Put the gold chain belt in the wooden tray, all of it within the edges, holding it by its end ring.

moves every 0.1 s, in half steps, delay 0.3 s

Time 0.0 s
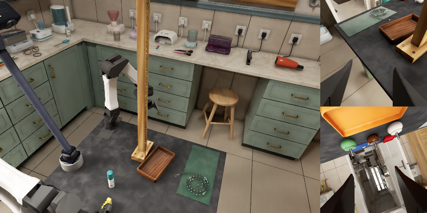C537 R475689324588545487525479595075 L502692488554543428416528454075

hold
R505490505498498498500
R514472512493494495500
R527444526488486488500
R542408541480478481500
R557366557473472472500
R565334570470468467500
R563318580467466463500
R558316585469466463500
R549320589469468463500
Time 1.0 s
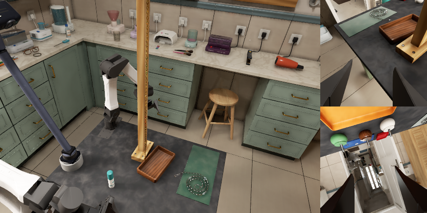C537 R480680330592539493514483598075 L502692488554543428416528454075

R539322593471470465500
R533322596473472464500
R526318597477472463500
R519316596479474461500
R513316595483474460500
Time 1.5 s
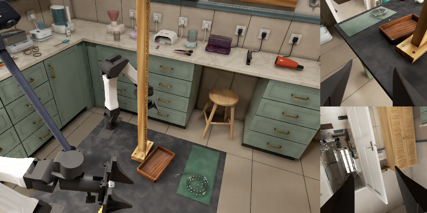C537 R489649347598516510491497600075 L502692488554543428416528454075

R508318598485476460500
R504318599487476460500
R500318602489476459500
R496316602491478459500
R492316601492478457500
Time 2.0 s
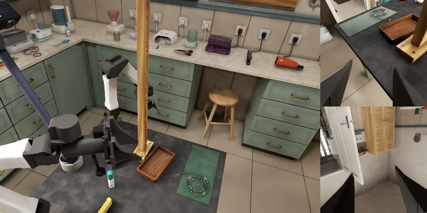C537 R492616366596493528472510596075 L502692488554543428416528454075

R486316602496478456500
R482318605498478456500
R476318604500478453500
R474324602502480453500
R471334599504480455500
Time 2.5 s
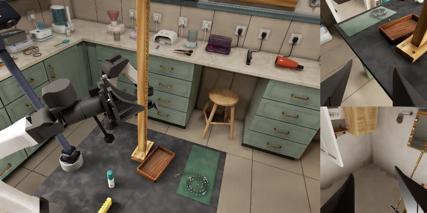C537 R490586384586472543461519590075 L502692488554543428416528454075

R473356586505484459500
R476384569506488464500
R483418550505492473500
hold
R495470515
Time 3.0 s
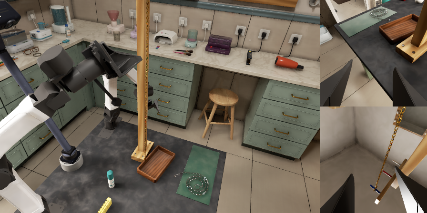C537 R486560401571453553454526585075 L502692488554543428416528454075

hold
hold
R505482507
R521482516501500494478
R541484527499500494500
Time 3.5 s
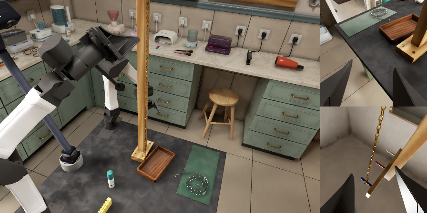C537 R485556405568449554454528584075 L502692488554543428416528454075

R562488540
R573496546495500497500
R577506545
R566512537492502501500
hold
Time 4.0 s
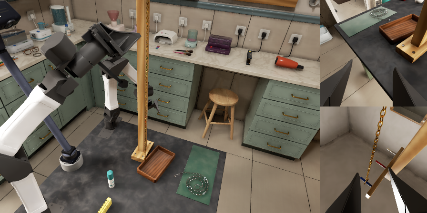C537 R488552407566446553455528585053 L502692488554543428416528454075

hold
R511508506494500501460
R504502499496500499460
R504502499496500499460
R504502499496500499476
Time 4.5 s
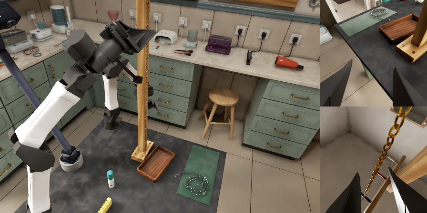C537 R497553413567447553456529585053 L502692488554543428416528454075

hold
hold
hold
hold
hold
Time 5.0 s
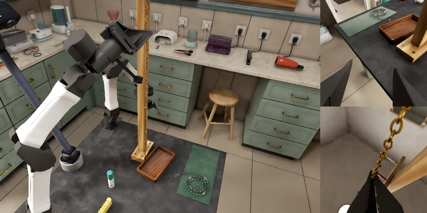C537 R497553413566447553456530585004 L502692488554543428416528454075

hold
hold
hold
R506498487500502498500 L506498499505502495476
R507494472503506495500 L512494498510504490500
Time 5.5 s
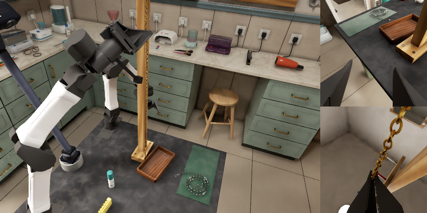C537 R497553413566447553456530585004 L502692488554543428416528454075

R512488451506510491500 L522488496519508480500
R514482432512516486500 L531480494527512471500
R519476415513520481500 L543470492534516461500
R528472410515522479500 L552460493538518452500
R545470409515524479500 L562452495541518448500
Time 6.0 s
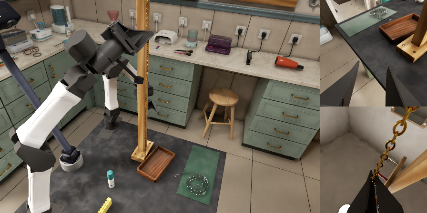C537 R499553409567446550459529586004 L503691487554543428416532457051

R560472416513524481500 L566446492543518444500
R574478428509522484500 L567440490540518442500
R586490446506520489500 L567434488538518440500
R585504477499520492500 L568428484538518438500
R572518503491520494500 L567420480535518437500
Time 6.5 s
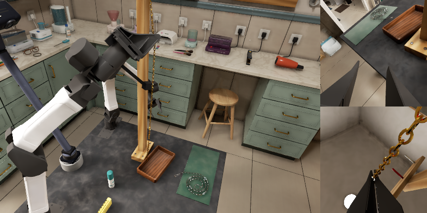C537 R504550397568438539472527592004 L509686484556543430422555472051

R547520524484522493500 L565414476533518437500
R526516532477526488500 L562406473531518435500
R508506535477528484500 L559400469531518434500
R497498541476530480500 L557394465528518432500
R491494542476530478500 L554390462526518432500
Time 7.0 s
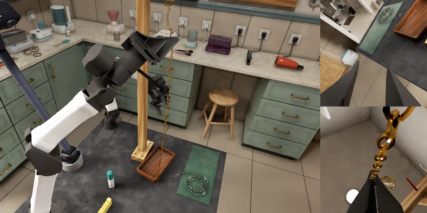C537 R517552394569436533482530594004 L518677480560538430439579491051

R491496542475532476500 L551384458524520431500
R495500541474532478500 L549378455522520429500
R495504541474534478500 L542374452520520429500
R495506541474532480500 L535370447517522428500
R495508540476532482500 L528366442517522428500
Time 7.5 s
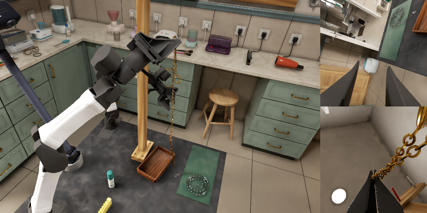C537 R518554402569436534496543590004 L525664474563528428466594507051

R496508535479530484500 L522364439515524428500
R497506529483526485500 L515362436514524428500
R498504521488522488500 L509364435512526429500
L504368434510526429500
L498374433508526430500
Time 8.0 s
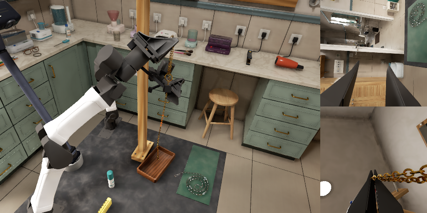C537 R516556410569436533512555582004 L531645465561513422503598519051

L494378434508526430500
L492384432506526432500
L488386433504528434500
L484386432504528432500
L477388431502528433500
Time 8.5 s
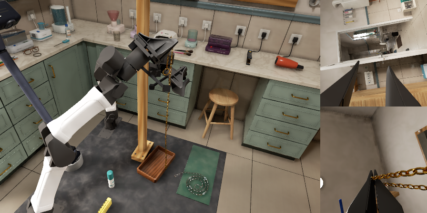C537 R517557411569436532518559579004 L531628455554498416536591521051

L471392432502528433500
L466398433502528433500
L462404434500528433500
L458408436500526433500
L456416437498526433500
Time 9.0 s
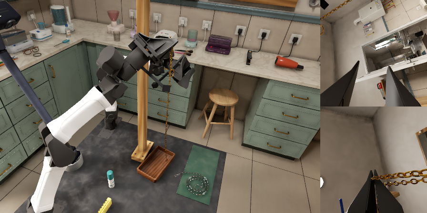C537 R517557411570435532518559579004 L529610444537483409568572514051

L454422439498526433500
L453430443496526434500
L454440447497526438500
L457452455496522446500
L463464464498518454500
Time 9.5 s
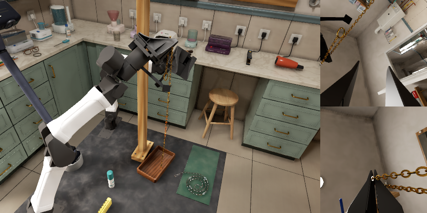C537 R517557411570435532518559579004 L524598434520474405587548505051

hold
hold
L486494490501506486500
L493498493
hold
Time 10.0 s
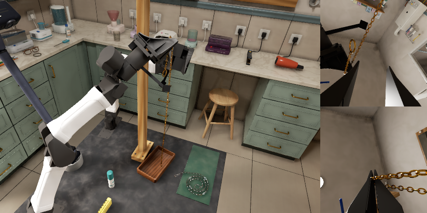C537 R517557411569435532518559579004 L518590428503468405597524495051

hold
hold
hold
hold
hold
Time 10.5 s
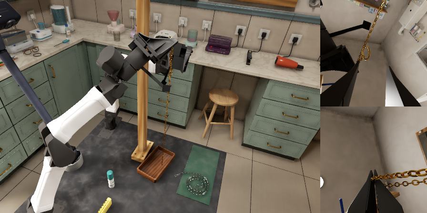C537 R517557411569435532518559579004 L518590428502468405597522494051

hold
hold
hold
hold
hold
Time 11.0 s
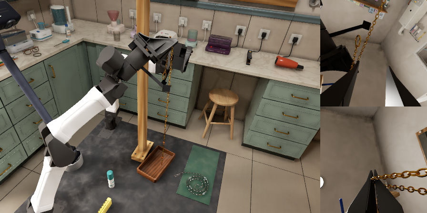C537 R517557411569435532518559579004 L518590428502468405597522494051

hold
hold
hold
hold
hold
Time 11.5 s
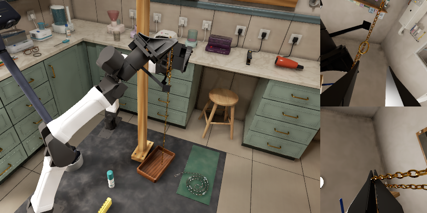C537 R517557411569435532518558579004 L518590428502468405597522494051

hold
hold
hold
hold
hold
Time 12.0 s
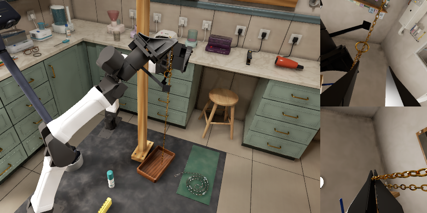C537 R517557411569435532518558579004 L518590428502468405597522494051

hold
hold
hold
hold
hold
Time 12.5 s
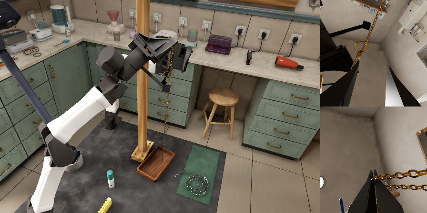C537 R517557411569435532518558579004 L517590428502468405597522494051

hold
hold
hold
hold
hold
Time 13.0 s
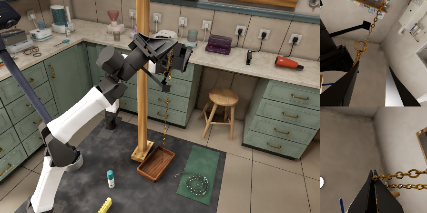C537 R517557411569435532518558579004 L517590428502468405597522494051

hold
hold
hold
hold
hold
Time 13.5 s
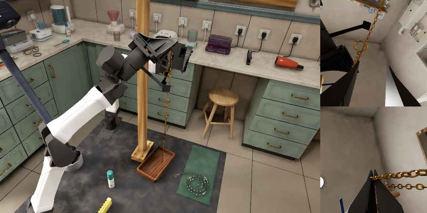C537 R517557411569435532518558579004 L517590428501468405597521494051

hold
hold
hold
hold
hold
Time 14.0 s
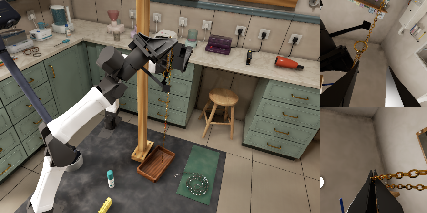C537 R517557411569435532518558579004 L517590428501468405598521494051

hold
hold
hold
hold
hold
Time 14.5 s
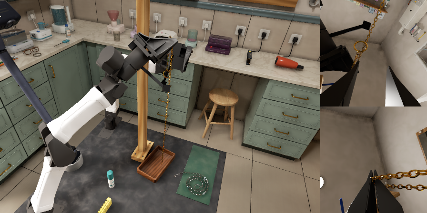C537 R517557411569435532518558579004 L517590428501468405598521494051

hold
hold
hold
hold
hold
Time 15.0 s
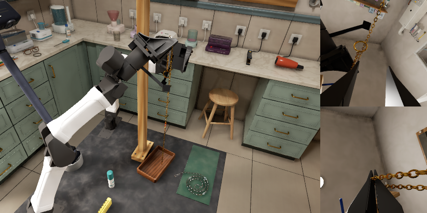C537 R517557411569435532518558579004 L517590428501468405598521494051

hold
hold
hold
hold
hold
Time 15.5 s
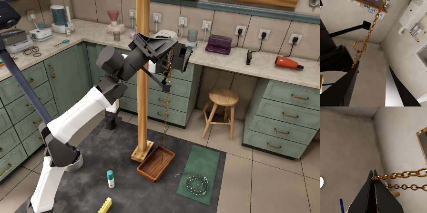C537 R517557411569435532518558579004 L517590428501468405598521494051

hold
hold
hold
hold
hold
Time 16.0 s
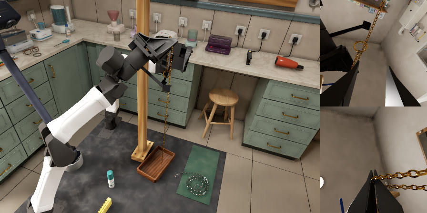C537 R517557411569435532518558579004 L517590428501468405598521494051

hold
hold
hold
hold
hold
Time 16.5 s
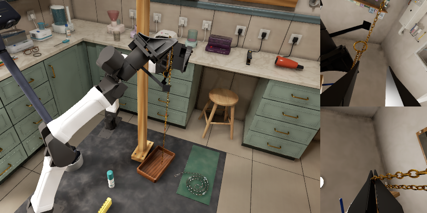C537 R517557411569435532518558579004 L517590428501468405598521494051

hold
hold
hold
hold
hold
hold
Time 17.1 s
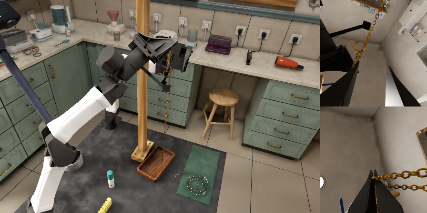C537 R517557411569435532518558579004 L517590428501468405598521494051

hold
hold
hold
hold
hold
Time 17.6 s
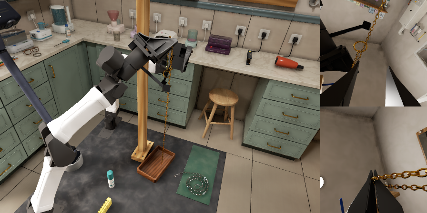C537 R517557411569435532518558579004 L517590428501468405598521494051

hold
hold
hold
hold
hold
